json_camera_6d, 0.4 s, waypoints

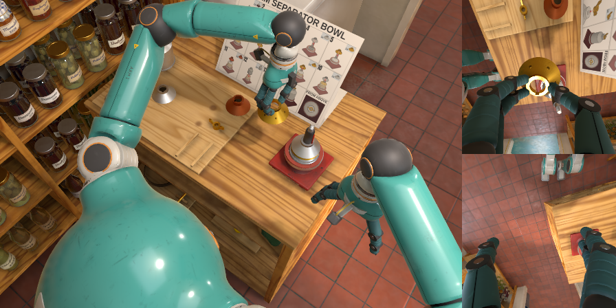R 233 135 785, 0 52 85, -64 -66 40, 126, tips 0 -75 146, 12 74 147, -12 74 147. L 113 -129 989, -2 53 85, 77 -53 35, 28, tips 0 22 145, 12 -23 146, -12 -22 147. Base. Camera 1814, 0 -52 -85
{"right": {"position": [0.233, 0.135, 0.785], "rotation": [-0.768, 0.544, -0.337, -0.640, -0.655, 0.401], "gripper": 0.126, "thumb": [0.000, -0.075, 0.146], "index": [0.012, 0.074, 0.147], "middle": [-0.012, 0.074, 0.147]}, "left": {"position": [0.113, -0.129, 0.989], "rotation": [-0.635, -0.659, 0.403, 0.772, -0.530, 0.350], "gripper": 0.028, "thumb": [0.000, 0.022, 0.145], "index": [0.012, -0.023, 0.146], "middle": [-0.012, -0.022, 0.147]}, "base": [0.000, 0.000, 0.000]}

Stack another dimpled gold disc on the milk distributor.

{"right": {"position": [0.233, 0.135, 0.785], "rotation": [-0.768, 0.545, -0.337, -0.641, -0.656, 0.400], "gripper": 0.126, "thumb": [0.000, -0.075, 0.146], "index": [0.012, 0.074, 0.147], "middle": [-0.012, 0.074, 0.147]}, "left": {"position": [0.201, -0.108, 0.967], "rotation": [-0.779, -0.533, 0.329, 0.627, -0.659, 0.416], "gripper": 0.013, "thumb": [0.000, 0.007, 0.139], "index": [0.012, -0.010, 0.142], "middle": [-0.012, -0.009, 0.142]}, "base": [0.000, 0.000, 0.000]}
